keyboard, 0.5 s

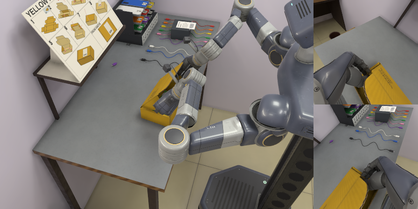R 82 874 1026, -63 75 -21, 10 34 93, 3, tips 15 37 125, 21 55 125, 4 55 126, -12 51 121, -28 50 109. L -9 875 836, -24 75 62, 65 -35 67, 2, tips 13 -36 124, 21 -53 125, 5 -53 126, -13 -48 122, -28 -49 110. Base. Camera 1005, -1 73 69, 100 2 0

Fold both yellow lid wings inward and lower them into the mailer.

R> d6 f13 s4 i3 q1 j5 x3 thumb -2 0 0 index 0 -1 0 ring 0 3 1 L> d6 f12 s3 i2 e1 j6 x1 thumb 2 -1 0
